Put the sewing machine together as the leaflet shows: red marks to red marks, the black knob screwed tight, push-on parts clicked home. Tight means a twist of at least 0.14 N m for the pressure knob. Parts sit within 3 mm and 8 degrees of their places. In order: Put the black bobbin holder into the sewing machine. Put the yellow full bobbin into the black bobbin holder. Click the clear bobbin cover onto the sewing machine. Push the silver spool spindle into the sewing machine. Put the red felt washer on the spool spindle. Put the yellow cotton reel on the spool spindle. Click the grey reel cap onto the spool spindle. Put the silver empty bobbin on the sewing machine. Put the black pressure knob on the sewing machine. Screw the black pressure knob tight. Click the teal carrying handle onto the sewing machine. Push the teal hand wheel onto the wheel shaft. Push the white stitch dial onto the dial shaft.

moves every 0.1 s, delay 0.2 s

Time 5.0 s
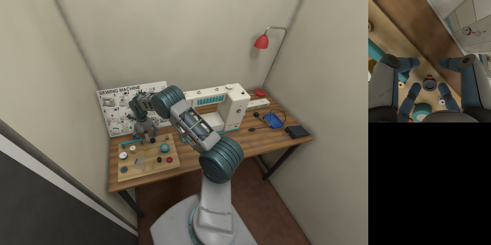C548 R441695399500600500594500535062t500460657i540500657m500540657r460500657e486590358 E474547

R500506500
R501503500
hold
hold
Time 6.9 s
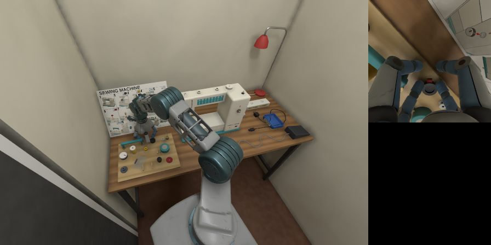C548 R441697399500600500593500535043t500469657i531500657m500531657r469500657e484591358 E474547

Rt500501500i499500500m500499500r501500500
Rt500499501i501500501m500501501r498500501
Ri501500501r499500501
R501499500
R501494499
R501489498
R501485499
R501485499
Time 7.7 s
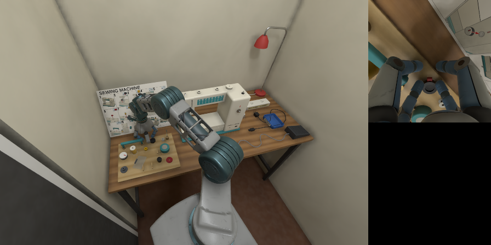C548 R441695399500600500593500536044t500469658i531500658m500531658r469500658e485590358 E474547

R500490500
hold
hold
hold
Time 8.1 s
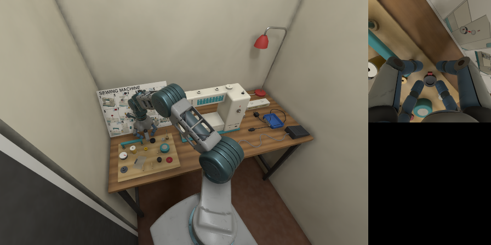C548 R442690399500600500593500535044t500469658i531500658m500531658r469500658e486587357 E474547

R499495500t500495500i506500500m500505500r494500500
R499491501t500491500i510500500m500509500r490500500
R499493501
Rr495500500
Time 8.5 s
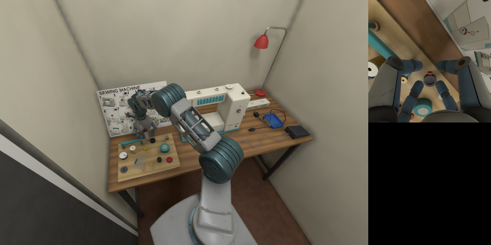C548 R441689399500600500593500536049t500466658i534500658m500534658r466500658e486587357 E474547

R500500500
hold
hold
R502500501500503500500
R503500502500505500500
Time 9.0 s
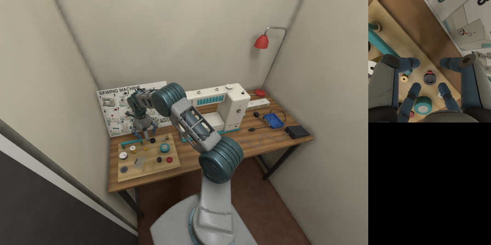C548 R441688399500600500593500536062t500460658i541500658m500540658r460500658e486586356 E474547

hold
hold
hold
R505496497500491500500t500506500i494500500m500495500r506500500
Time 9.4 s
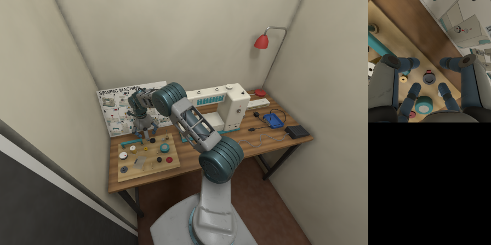C548 R442688400500600500595500531062t500460658i541500658m500540658r459500658e487586357 E474547

R510494495500481500500
R514496493500472500500t500506500i494500500m500495500r506500500e514496495
R515501491499468500500t500502499i497500499m500498499r503500499
R515506492499472500500t500503499i496500499m500496499r504500499
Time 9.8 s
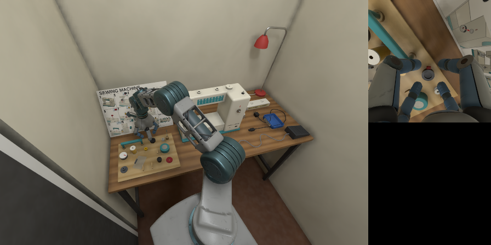C547 R444686398500600501588500548052t500465658i536500658m500536658r464500658e488584356 E474547

R511509494500479500500m500498499r503500499
R506506497500488500500t500502500m500497500
Rr502500500
R500500500t500501500i499500500
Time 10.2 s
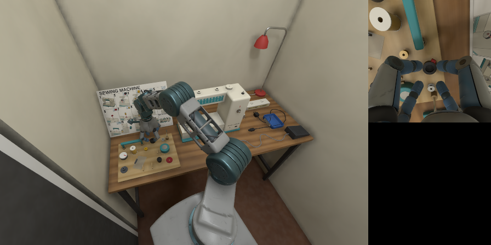C548 R450689395500600500564500577046t500468657i532500657m500533657r468500657e493583354 E474547

Rt500499501i501500501m500501501r499500501
hold
Rt500499500
R500499500501499500500t500494500i505500500m500505500r494500500
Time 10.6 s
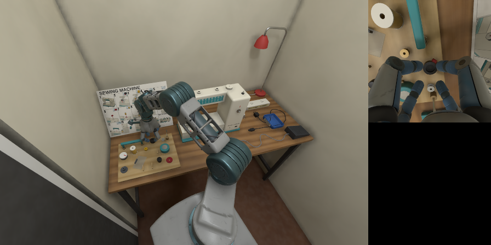C548 R450689395500600500563500578045t500468658i532500657m500532657r469500657e494583354 E474547

R499498498505495502500t500490500i509500500m500509500r490500500
R498497496511489505500
R497495494517483508500
R497493494520480510500
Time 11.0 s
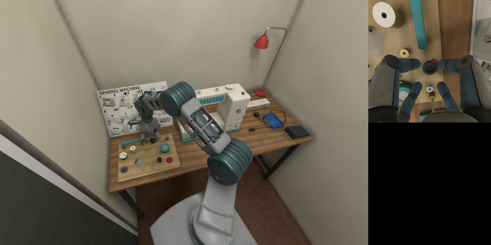C548 R450689395498600505559498581059t500460658i538500658m500538658r462500658e494583353 E474547

R497493493522478512500
R497493493523477512500
R497494493523477511500
R497495494522479511500
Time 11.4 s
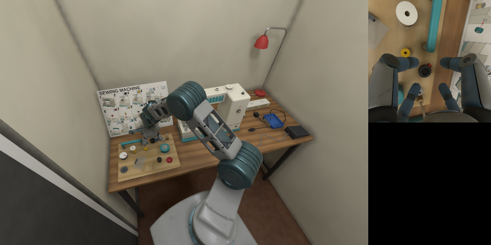C548 R447686393474591533531475592065t500458658i542500658m500542658r458500658e503575340 E474547

R498496496517483509500
R498497497512487506500
R498498498507493504500
hold
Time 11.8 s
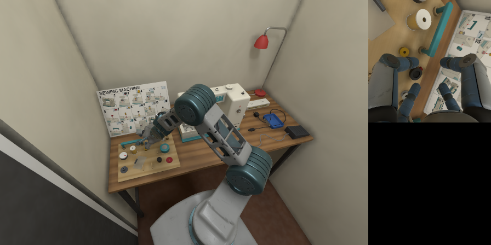C547 R446683391455577545513456589065t500458658i542500658m500542658r458500658e507574336 E474547

hold
hold
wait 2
R499497502495507499500t500502500i499500500m500499500r501500500
R497494504490514498500e497495496
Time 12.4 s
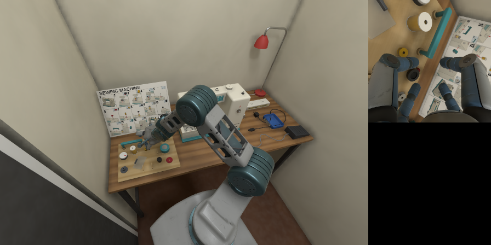C548 R446683391451574546511453587065t500458658i542500658m500542658r458500658e508575336 E474547

R495491506485522496500
R496489506482527495500r501500500
R495491508480530495500
R495496508479531495500
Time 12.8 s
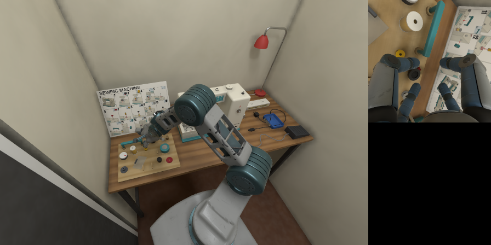C547 R445681393462581544526464589062t500460658i541500658m500541658r459500658e506573335 E474547

R495503509478532495500
R495509509479531495500
R495515509480530495500
R496517508481528495500
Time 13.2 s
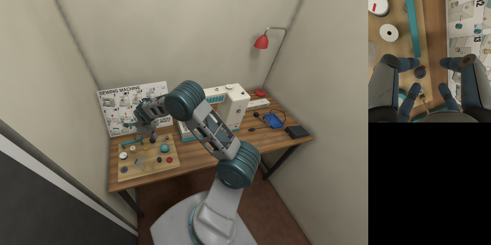C547 R443680396487596526567489573062t500460658i541500658m500541658r460500657e496576344 E474547

R497515507484522496500
R499512505489516497500
R501511502494508498500t500497501
Rt500495501
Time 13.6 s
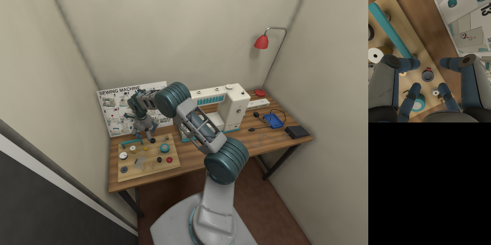C547 R442685398498600505588499548060t500462657i541500658m500541658r460500657e489583353 E474547

Rt500494502
Rt500493502
hold
Rt500493503
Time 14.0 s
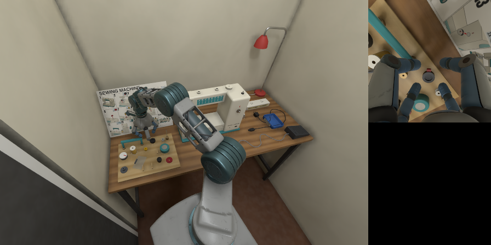C547 R442686400498600500591502540059t500463656i541500658m500541658r460500657e488586357 E474547

Rt500493503
R501511496500500498500t500492503
R501521494500502497500e494511499
R502529493500502496500e491515500
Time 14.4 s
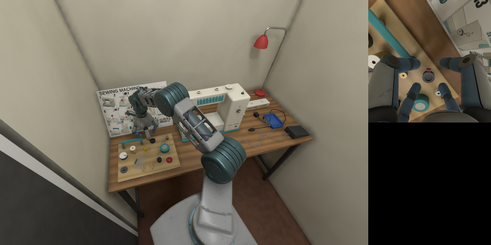C547 R442686400498600500592502540060t500462657i541500658m500541658r460500657e489586357 E474547

R504533490t500490503e490516500
R505537490499499494500t500489504e489518500
R506541490
R498503502500500500500t500483507
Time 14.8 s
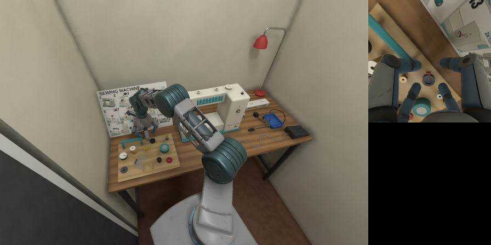C547 R440688401495600501593504536056t500465654i541500658m500541658r460500657e488588358 E474547

R499502502t500480509
Rt500483506
Rt500503499
R500499500501499498500t500509497
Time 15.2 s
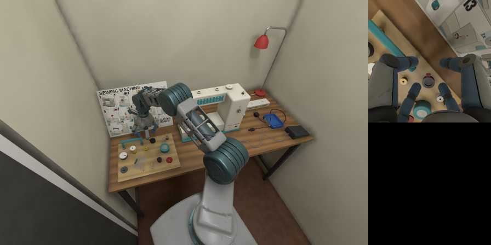C548 R440688401491600499594509534070t500452660i541500658m500541658r460500657e491587357 E474547

Rt500510497i498500500m500498500r501500500
R501500499t500515499i494500500m500494500r505500500
R501500496t500512499
R502501495t500506500i495500500m500494500r505500500
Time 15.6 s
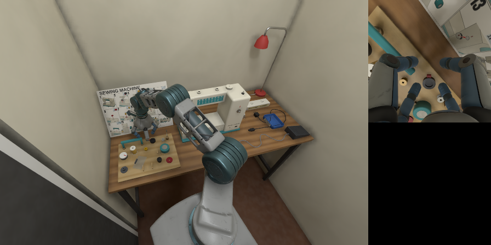C548 R440689401494600500593506535064t500457658i540500658m500540658r460500657e489588357 E474547

R501501494t500502500i495500500m500495500r505500500
R502500498t500502500i498500500m500498500r501500500
R503499503t500504499i497500499m500497499r503500499
R504498504500503498500t500501500i498500500m500498500r503500500
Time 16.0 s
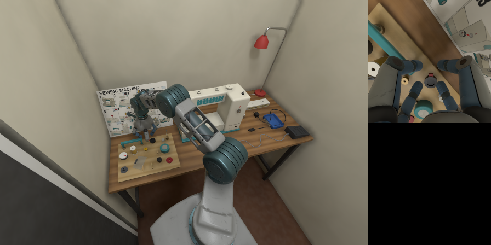C548 R441689399494600500593505536047t500468658i534500658m500533658r466500657e490587357 E474547

R505497501500506494500t500499500m500499500
R504498499500505494500
R502499499
R501500500500501499500
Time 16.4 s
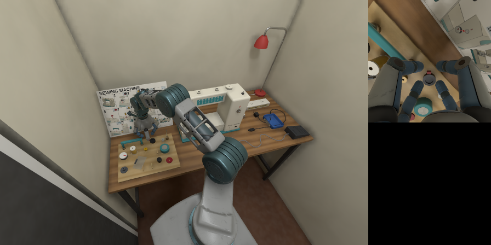C548 R442688400498600500595502531042t500470658i531500657m500531657r469500657e489587356 E474547

R500500500
hold
hold
R500510500500501500500t500493500i507500500m500507500r493500500
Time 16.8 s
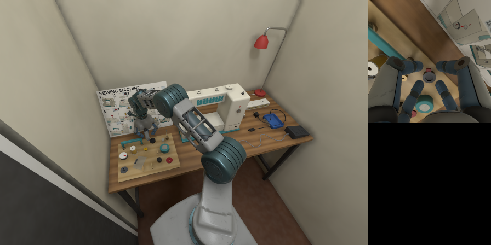C548 R443688399501600500596499529043t500469658i531500658m500531657r469500657e488587356 E474547

R500520500500503500500t500492500i509500500m500508500r491500500
R500523500i507500500m500507500
R500517500500501500500t500497500
R500510500
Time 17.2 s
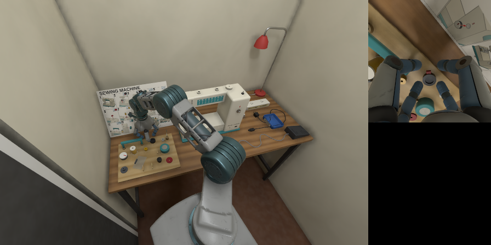C548 R443692399501600500596499527054t500463658i536500658m500536658r464500657e487589357 E474547

hold
hold
Rt500505500i494500500m500495500r505500500
hold
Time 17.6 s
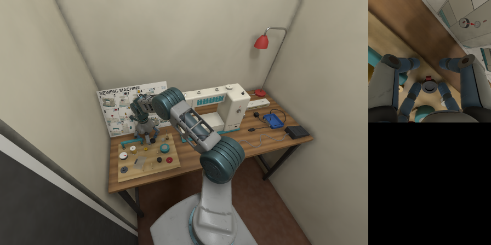C548 R443697399501600500596499526060t500460658i539500658m500539658r461500657e486592358 E474547

Rt500505500i494500500m500495500r505500500
Rt500505500i496500500m500495500r505500500
Rt500502499i497500499m500497499r503500499
hold
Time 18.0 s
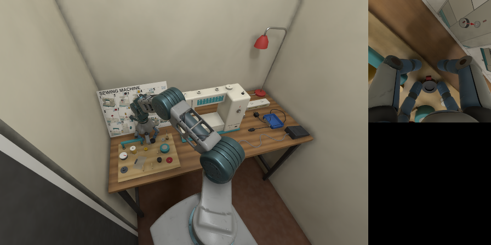C548 R443697399501600500596499527050t500466658i533500658m500535658r465500658e486592358 E474547

hold
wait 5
R501494501
R501489501
R501485501
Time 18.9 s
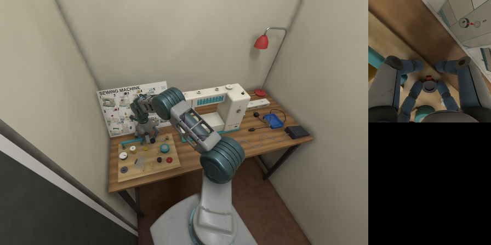C548 R443697399501600500596499527048t500467657i531500657m500535657r465500657e486592358 E474547

R500483500e505494497
R500481500
R500481500
R500488500
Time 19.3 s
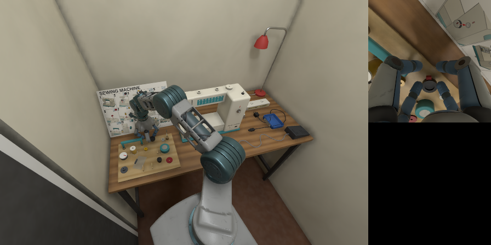C548 R443692400501600500596499527048t500467657i531500657m500535657r465500657e487589357 E474547

hold
hold
hold
hold
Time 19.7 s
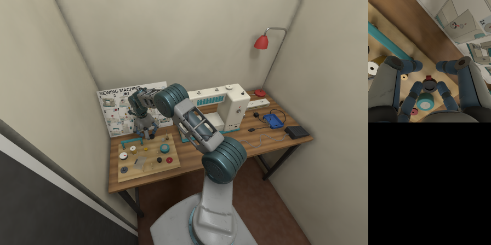C548 R443687400501600500596499527048t500467657i531500657m500535657r465500657e488586356 E474547

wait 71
R504487499503495503500
R509475498507489508500
R517470496513483512500
R523474494518478514500
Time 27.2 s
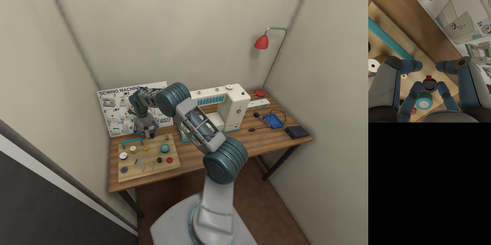C548 R444683399498600503595501531048t500467657i531500657m500535657r465500657e491585355 E474547

R526479493522476514500
R529483493525475513500
R532487493527474508500
R536489493528472502500m500497499r502500499
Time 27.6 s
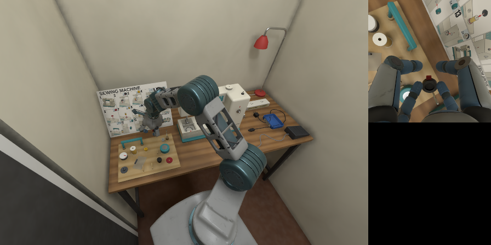C547 R453673398474593526579505561048t500467657i531500657m500535657r465500657e509571343 E474547

R541490493527468492500t500501500i499500500e534489476
R545491494524465483500t500499500i499500500m500500501r500500501e532490479
R546493495519465476500t500500501i498500500m500499500r501500500
R545496496514465472500t500501500
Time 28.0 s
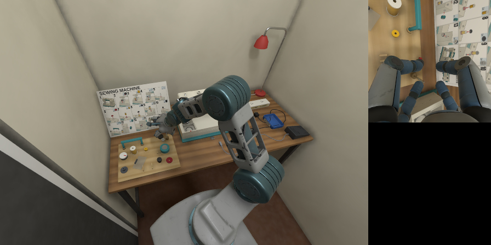C548 R469667395460580545545474586045t500468657i530500657m500532656r468500656e526563331 E474547

R543499498507466471500t500502501i501500501m500499501r502500501
R539500498500468471500t500501500i499500500m500498500r502500500
R536501500494470472500i502500501m500500501r501500501
R534503501489471474500
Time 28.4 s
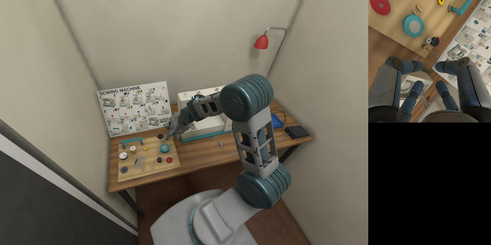C547 R488666393470586541484453587044t500469657i530500657m500531657r469500657e536559325 E474547

R534505503485471477500
R533508504483471480500i501500500
R528512508484474485500
R521516511487479490500
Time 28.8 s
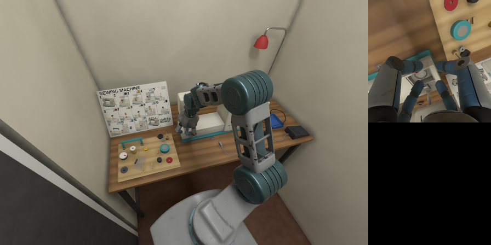C547 R503668393489598518435480574044t500469657i531500658m500531658r469500658e538559331 E474547

R510519514492487495500
R500518515
R497511510
hold
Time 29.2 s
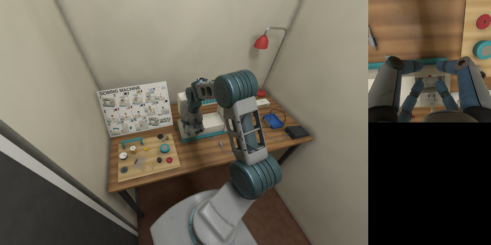C548 R511675397499600500417499556044t500469657i531500658m500531658r469500658e535565343 E474547

hold
hold
R501488494501501500500t500494501i506500500m500506500r494500500
R501476488503503501500t500491501i509500500m500509500r490500500e510486477
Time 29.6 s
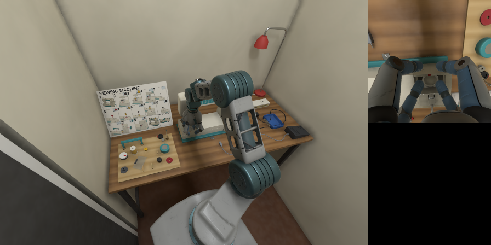C547 R510677399499600500417499556044t500469657i531500658m500531658r469500658e534568346 E474547

R495467489510509505500t500492500i508500500e515480464
R488465494516515510500
R482470497520519515500
R478477498520520519500
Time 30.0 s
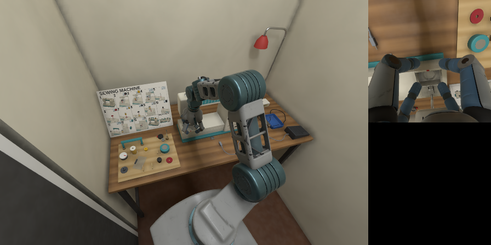C547 R509666396495599511423489563060t500460658i539500658m500539658r460500658e537563337 E474547

R474484499518521523500
R468488500515523525500
R459494502505528528500
R450499505495531530500
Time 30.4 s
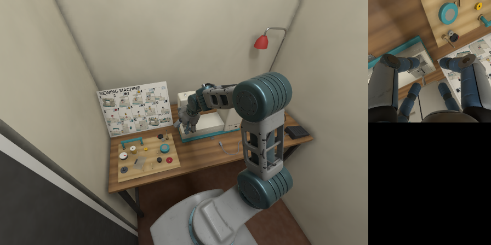C547 R498657396476588542453452574062t500459657i540500658m500540658r459500658e543555322 E474547

R446508509485533526500
R447514510477533520500
R453520511473532510500e462519535
R460523511472530502500e457523538
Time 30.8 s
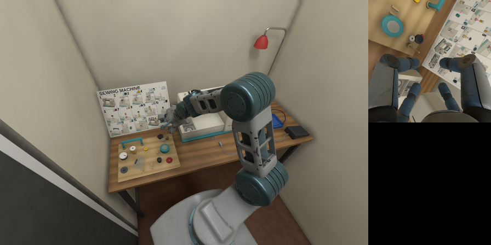C547 R477658399465581547511454588062t500459657i540500658m500540658r459500658e536557324 E474547

R466526510473528495500e452527541
R470531509474526491500
R474539508477525488500
R478544508481524487500
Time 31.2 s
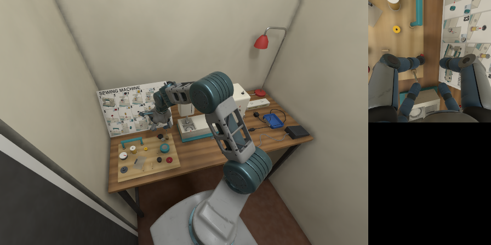C548 R461668402481595523551490585062t500459657i540500658m500540658r459500658e518566340 E474547

R485541505487518490500
R493533502494510495500
R499518501498504498500
hold
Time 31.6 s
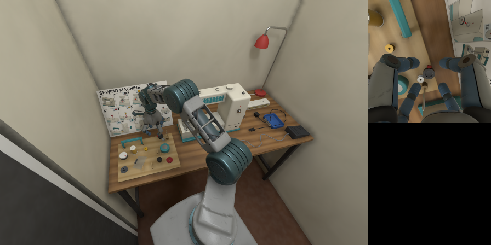C548 R454685404500600501574499568062t500459657i540500658m500540658r459500658e497582356 E474547

hold
hold
R500510499501502500500
R499520499501504500500
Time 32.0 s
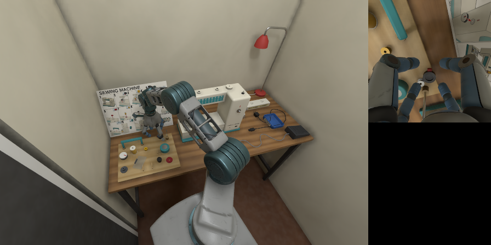C548 R454688405501600500575499566062t500459657i540500658m500540658r459500658e494586359 E474547

R499522500
R500517500e499514503
R500510500e500510502
hold
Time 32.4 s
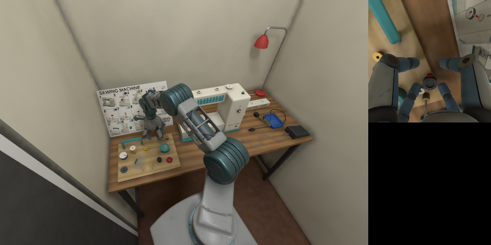C548 R454695405501600501577499564062t500459657i540500658m500540658r459500658e493589360 E474547

hold
hold
hold
Rt500505500i494500500m500494500r506500500
hold
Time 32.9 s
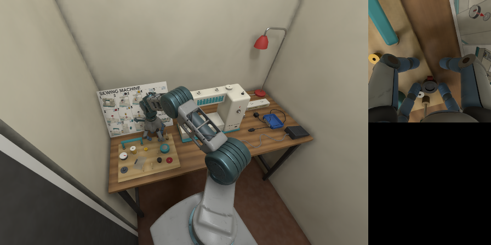C548 R454698405501600501577499564062t500459657i540500658m500540658r459500658e493592360 E474547

Rt500505500i494500500m500494500r506500500
Rt500505500i495500500m500498500r506500500
Rt500502500i499500500m500498499r502500499
Ri497500499m500495498r504500498
